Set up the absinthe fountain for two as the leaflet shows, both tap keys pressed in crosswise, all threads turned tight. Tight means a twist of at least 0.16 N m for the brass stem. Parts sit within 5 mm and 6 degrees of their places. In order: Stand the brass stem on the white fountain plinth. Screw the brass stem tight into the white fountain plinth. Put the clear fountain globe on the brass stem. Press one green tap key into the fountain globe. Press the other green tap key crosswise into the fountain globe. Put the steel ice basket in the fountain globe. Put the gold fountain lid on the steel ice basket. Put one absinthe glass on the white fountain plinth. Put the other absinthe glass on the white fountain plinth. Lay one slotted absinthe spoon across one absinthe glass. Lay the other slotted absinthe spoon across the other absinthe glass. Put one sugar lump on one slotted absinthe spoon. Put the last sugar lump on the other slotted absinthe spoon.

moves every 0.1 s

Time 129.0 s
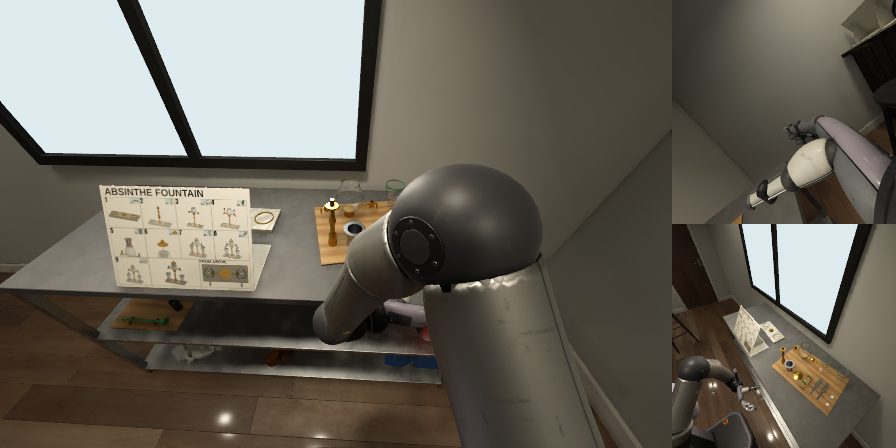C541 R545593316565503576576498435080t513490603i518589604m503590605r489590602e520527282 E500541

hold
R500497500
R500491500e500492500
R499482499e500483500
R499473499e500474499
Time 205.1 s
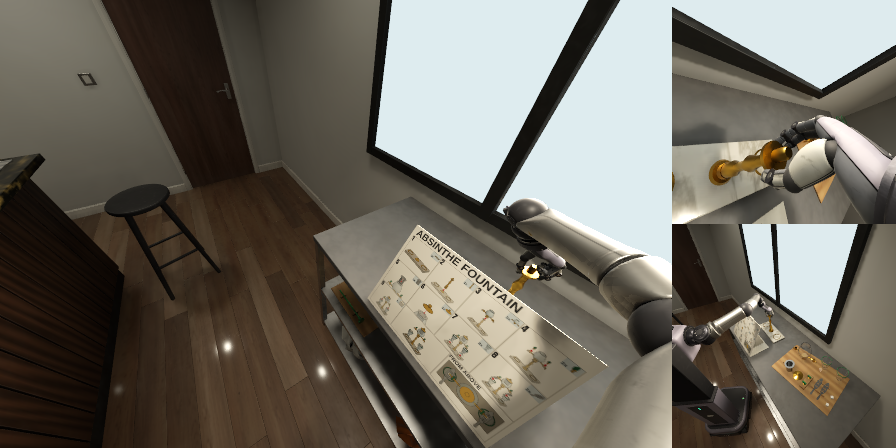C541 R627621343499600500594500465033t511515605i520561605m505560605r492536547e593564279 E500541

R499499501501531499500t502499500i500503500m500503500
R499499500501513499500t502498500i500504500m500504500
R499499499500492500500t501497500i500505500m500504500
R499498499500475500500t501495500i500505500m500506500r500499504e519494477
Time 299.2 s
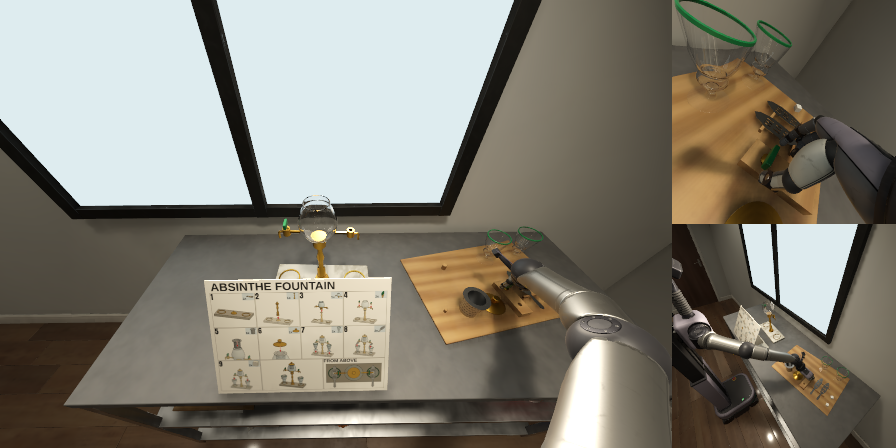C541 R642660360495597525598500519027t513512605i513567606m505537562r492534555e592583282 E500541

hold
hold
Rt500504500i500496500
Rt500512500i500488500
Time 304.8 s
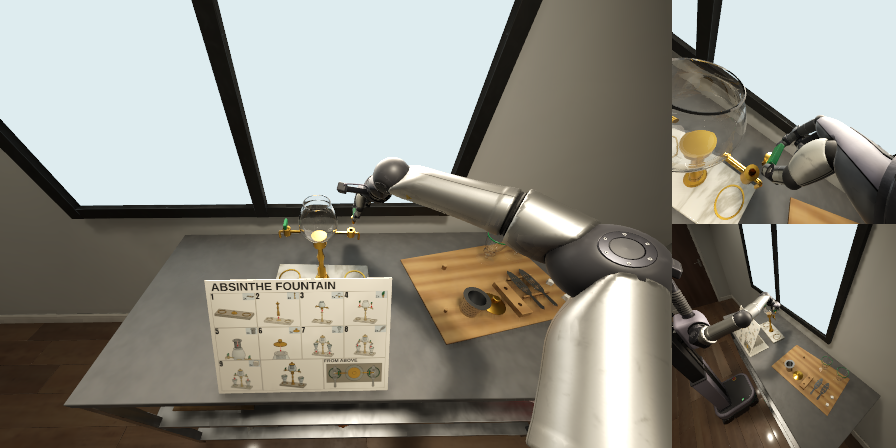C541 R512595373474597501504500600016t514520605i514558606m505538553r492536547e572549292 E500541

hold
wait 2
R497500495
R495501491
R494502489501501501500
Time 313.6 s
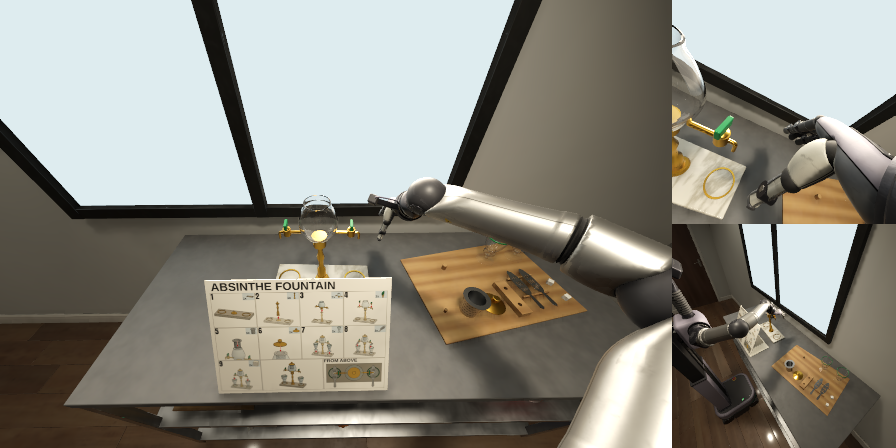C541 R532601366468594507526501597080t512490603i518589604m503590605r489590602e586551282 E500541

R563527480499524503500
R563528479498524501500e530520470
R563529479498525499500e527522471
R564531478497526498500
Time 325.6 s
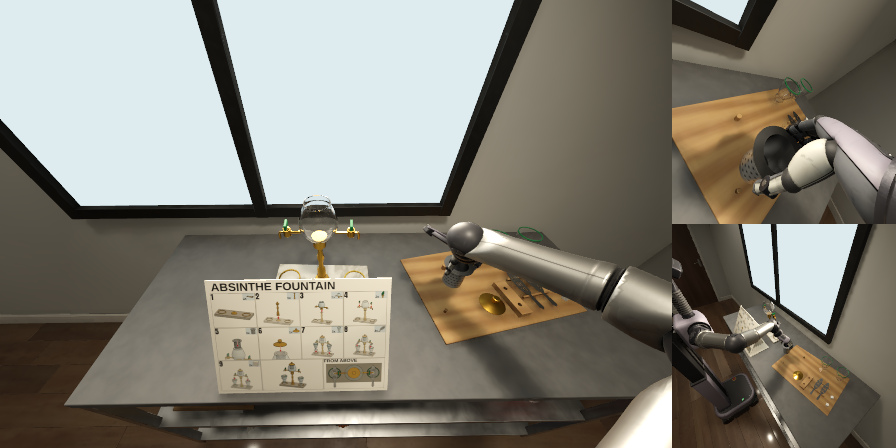C541 R582624352496600506588500548065t513501605i518582606m503576606r490577603e597560272 E500541

R448446512500483500500
R446443512500483500500
R444442511500483500500e482477511
R444442510500483500500
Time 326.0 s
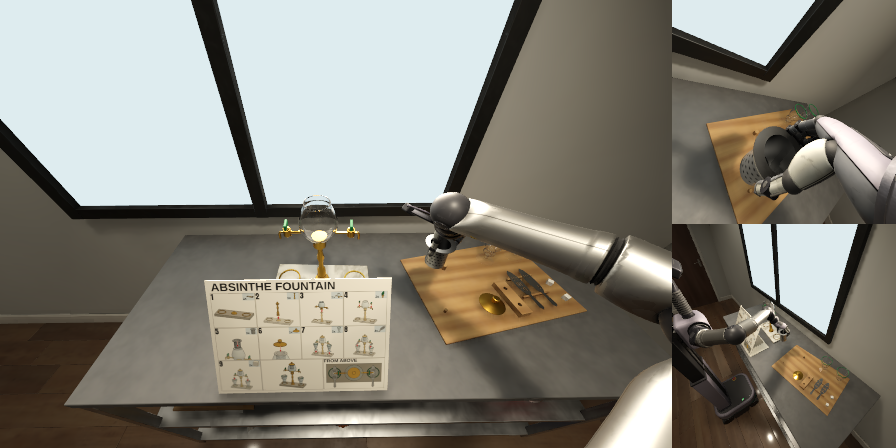C541 R565606356495600506577500564065t511502605i518582606m503576606r490576603e592553275 E500541

R443442510500483500500t502515501
R443442509500483500500
R442443508500483500500
R445447507500484500500
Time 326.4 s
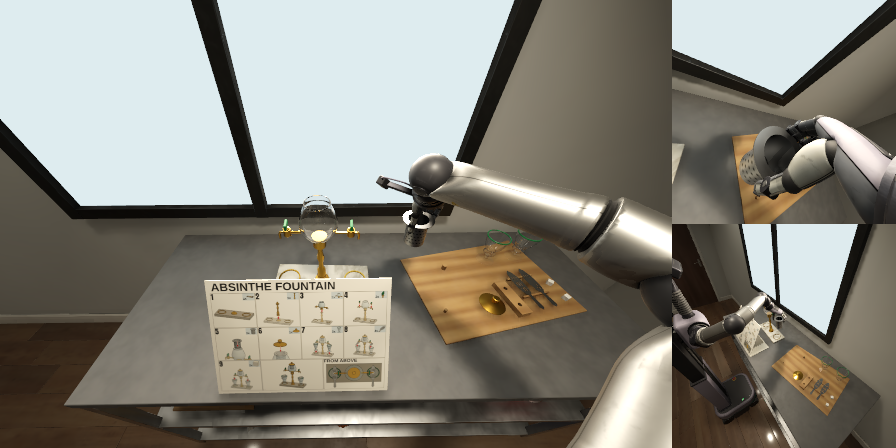C541 R547588359494600504564500577065t511501605i518582606m503576606r490576603e584545279 E500541

R449452506500486500500
R452457505500487500500
R452460505500487500500
R449461506500485500500
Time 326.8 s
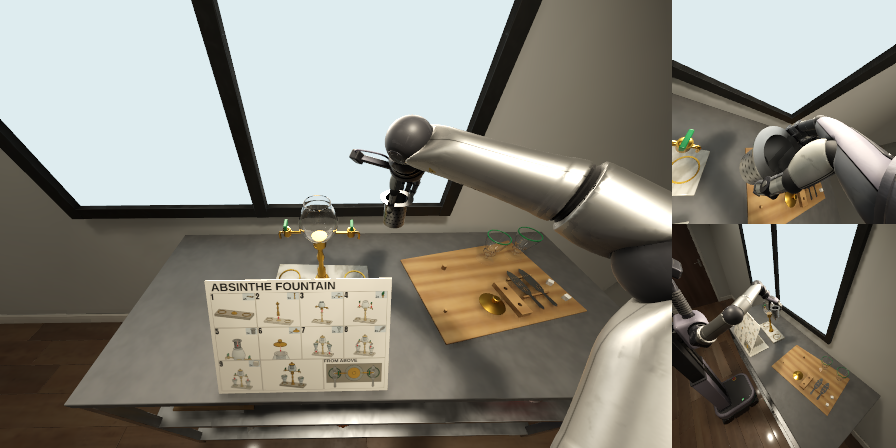C541 R534576361494600503553500585065t512501605i518582606m503576606r490576603e575538282 E500541

R445461507500484500500
R439463509501482500500
R435466510501481500500t503515500
R432474512501479500500
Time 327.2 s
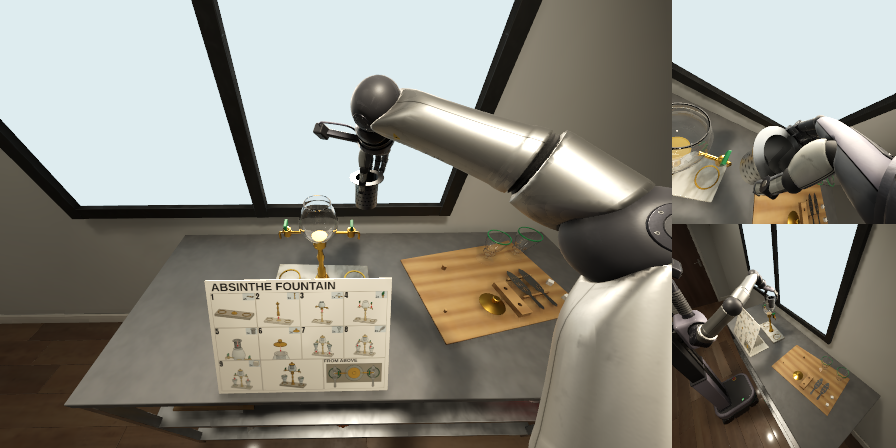C541 R514563364494600502534500594065t512501605i518582606m503576606r490576603e563535287 E500541

R432483513500478501500
R437494514500478501500
R445503513500480501500
R457509512501484500500
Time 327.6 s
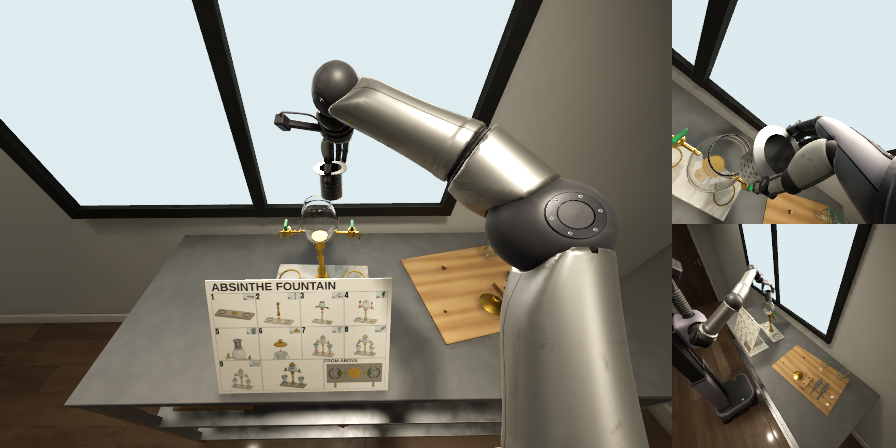C541 R494561368493600500511501599064t513502605i518582606m503576606r490576603e548536292 E500541

R468511509501487500500t500514501
R480508506
R489504502
hold
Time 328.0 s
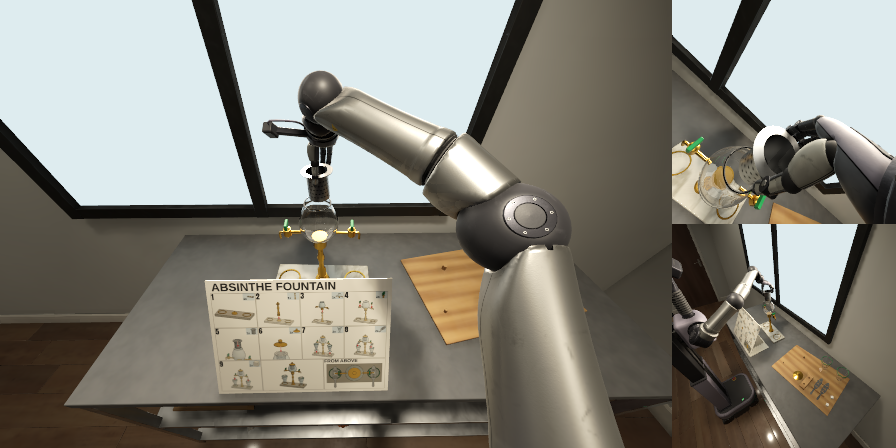C541 R488564371493600500502500600065t513501605i518582606m503575606r490576603e543539295 E500541

hold
hold
hold
hold
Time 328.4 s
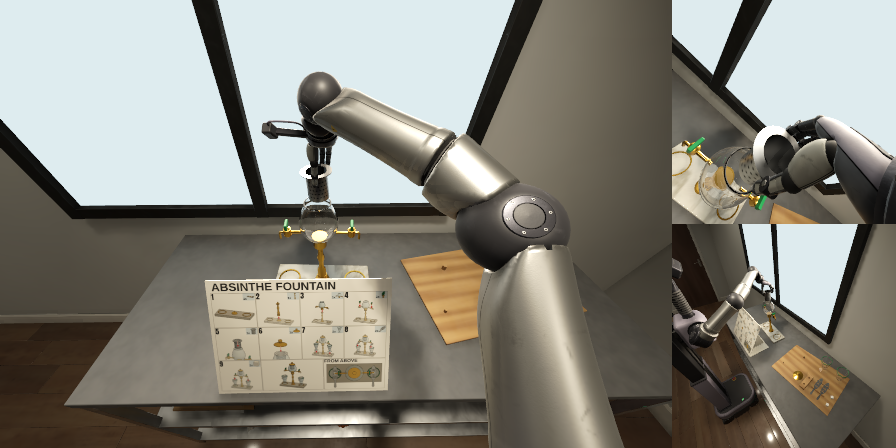C541 R488564371493600500502500600065t513501605i518582606m503575606r490576603e542539295 E500541

R499506497
R499513495t500515500m501499500
R499521495
R499524496
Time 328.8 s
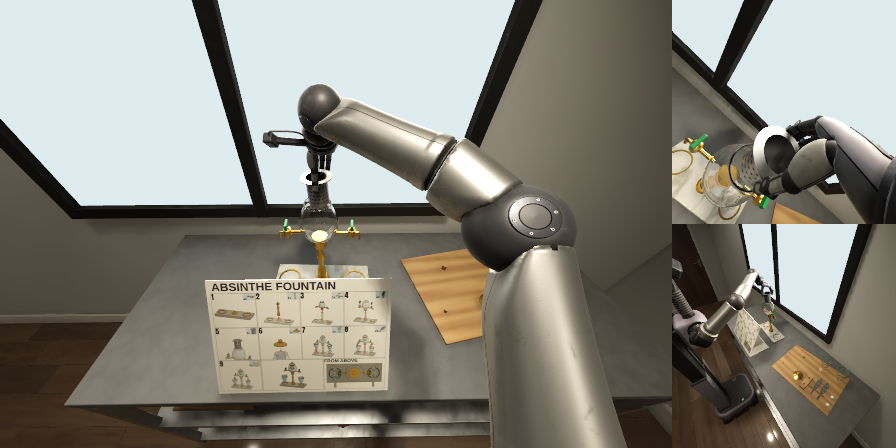C541 R488569370493600500502500600065t512501605i518582606m504575606r490576603e544539295 E500541

R499527498
R499529498
R499529499
R499527498
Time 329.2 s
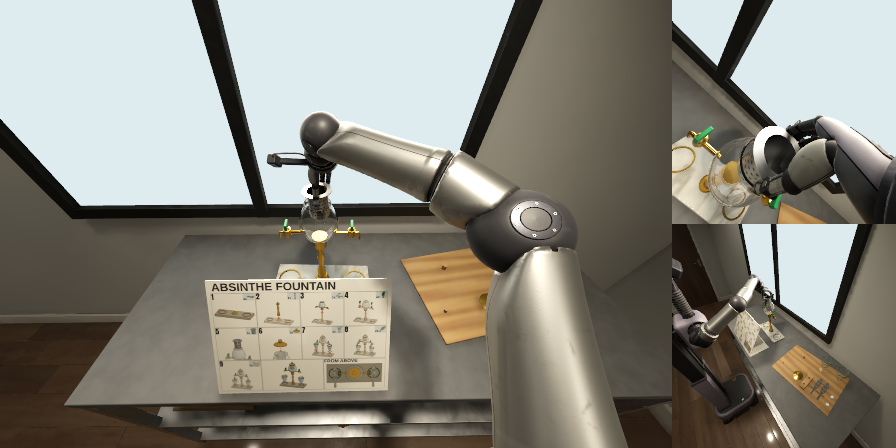C541 R487578370493600500502500600064t512502605i518582606m504575606r490576603e547542296 E500541

R499518498
hold
R500503499
R500500499
hold
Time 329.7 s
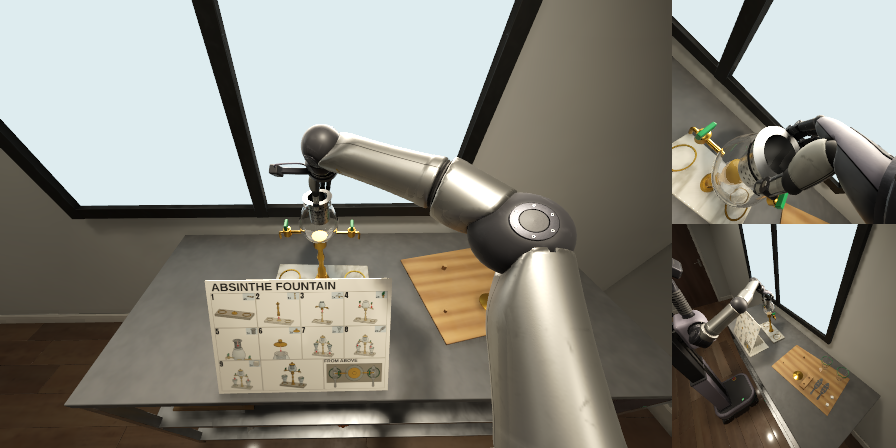C541 R487582370493600500502500600064t512502605i518582606m504575606r490576603e548543297 E500541

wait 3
R499502499
R499504499
R499507499
R499509499
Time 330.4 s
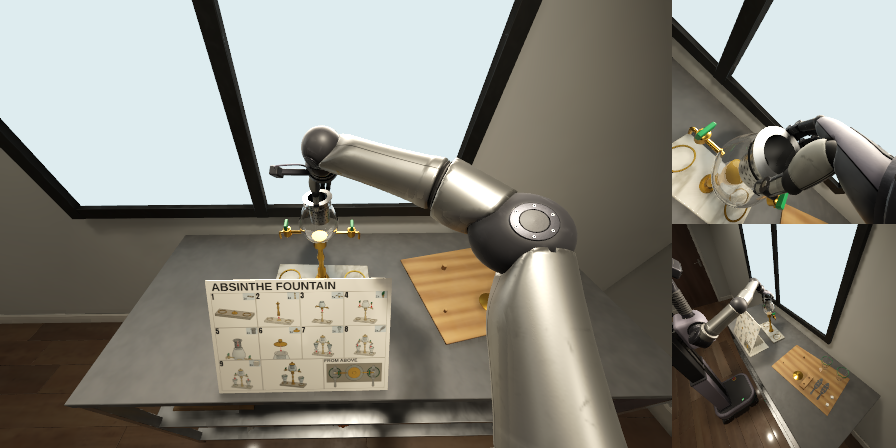C541 R487582370493600501502499600065t512502605i518582606m504576605r490576603e548543297 E500541

R499499500500500500500
R499499500499500500500
Rt502514501m499498501
hold
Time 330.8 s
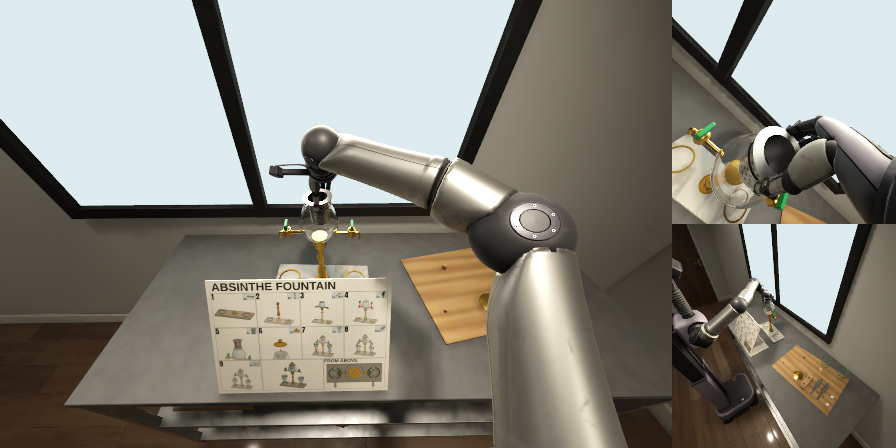C541 R487582370493600501502499600064t512501605i518582606m504575605r490576603e548543297 E500541

hold
hold
R500492499499499500500
R500483499
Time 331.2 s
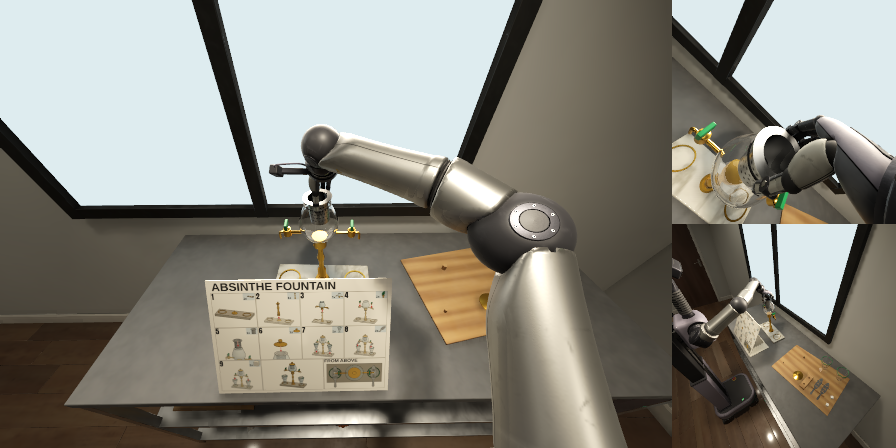C541 R487581370493600500502500600065t513501605i518582606m503575606r490576603e548543297 E500541

R500475499499500500500
R500471498499500500500
R500470498
R499469498
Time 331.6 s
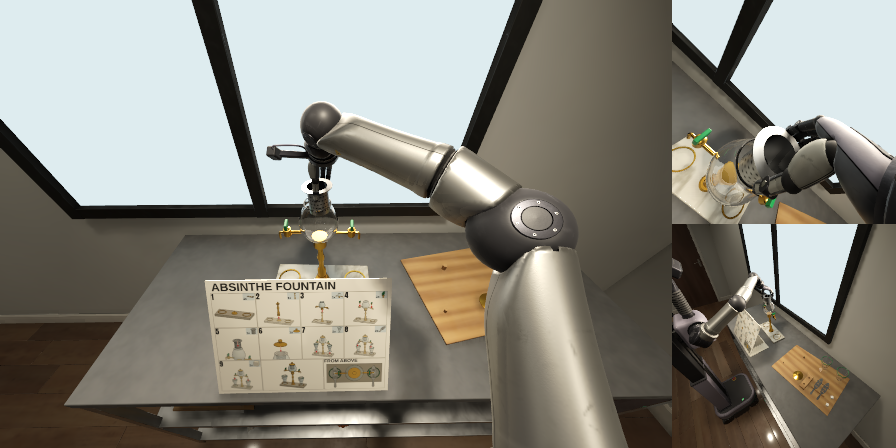C541 R488572370493600499502501600065t513501605i518582606m503575606r490576603e546541296 E500541

R500470498
R500472498
R499480498
R499488499
